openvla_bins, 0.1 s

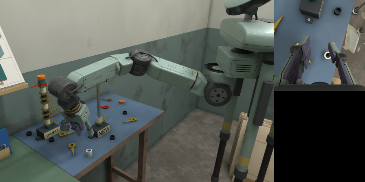R -206 159 929, 14 67 72, 94 15 -32, 39. Base. Camera 608, 3 -92 -39

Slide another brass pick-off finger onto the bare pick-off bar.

117 131 132 130 100 116 82 128 128 128
